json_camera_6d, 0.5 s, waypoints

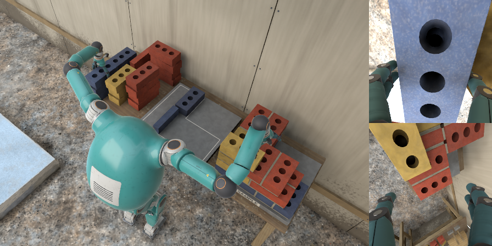R 392 115 1472, 32 48 82, 78 -62 6, 126, tips 0 -75 146, 12 74 147, -12 74 147. L -575 -349 2137, -9 56 83, 78 55 -29, 120, tips 0 69 145, 12 -68 146, -12 -68 147. Base. Camera 1704, 4 -59 -80
{"right": {"position": [0.392, 0.115, 1.472], "rotation": [-0.536, -0.617, 0.576, 0.781, -0.621, 0.063], "gripper": 0.126, "thumb": [0.000, -0.075, 0.146], "index": [0.012, 0.074, 0.147], "middle": [-0.012, 0.074, 0.147]}, "left": {"position": [-0.575, -0.349, 2.137], "rotation": [0.619, -0.620, 0.482, 0.781, 0.554, -0.290], "gripper": 0.120, "thumb": [0.000, 0.069, 0.145], "index": [0.012, -0.068, 0.146], "middle": [-0.012, -0.068, 0.147]}, "base": [0.000, 0.000, 0.000]}

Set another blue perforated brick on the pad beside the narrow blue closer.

{"right": {"position": [0.392, 0.115, 1.472], "rotation": [-0.536, -0.617, 0.576, 0.781, -0.621, 0.062], "gripper": 0.126, "thumb": [0.000, -0.075, 0.146], "index": [0.012, 0.074, 0.147], "middle": [-0.012, 0.074, 0.147]}, "left": {"position": [-0.576, -0.345, 2.142], "rotation": [0.619, -0.621, 0.481, 0.781, 0.554, -0.289], "gripper": 0.109, "thumb": [0.000, 0.063, 0.145], "index": [0.012, -0.063, 0.146], "middle": [-0.012, -0.063, 0.147]}, "base": [0.000, 0.000, 0.000]}
